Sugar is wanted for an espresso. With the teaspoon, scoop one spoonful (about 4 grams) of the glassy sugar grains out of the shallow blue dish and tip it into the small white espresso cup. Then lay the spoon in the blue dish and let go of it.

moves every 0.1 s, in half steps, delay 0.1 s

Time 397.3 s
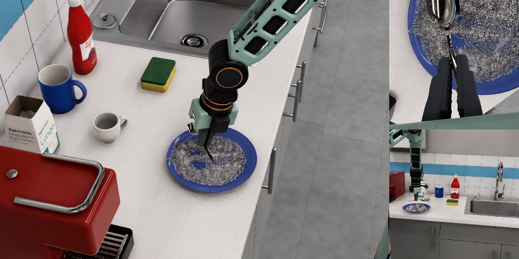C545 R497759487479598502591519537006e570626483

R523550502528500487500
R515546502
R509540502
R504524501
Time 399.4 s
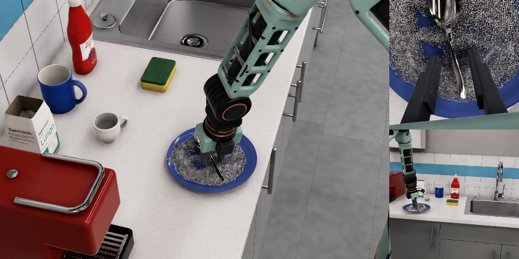C545 R501767487487598517592506539043e552626465

R501402502500500500530
R502394499
R500406500
R500426500
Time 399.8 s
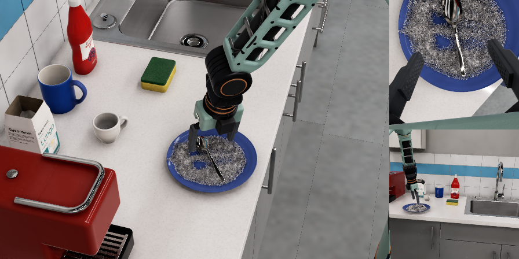C545 R501750487487598517592506539079e562616465

R500456500
hold
hold
R502498501
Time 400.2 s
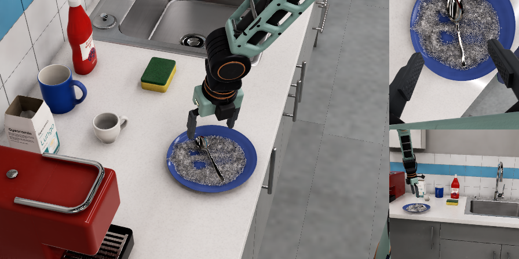C545 R501743487487598517592505539079e568611464

hold
hold
hold
hold
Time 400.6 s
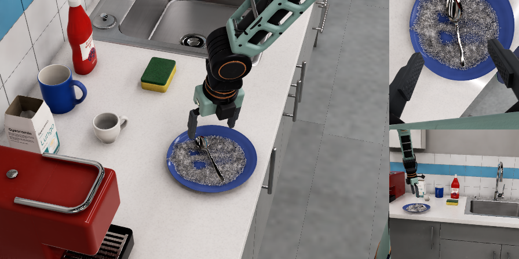C545 R501742487487598517592506539079e569611465

hold
hold
hold
hold
hold
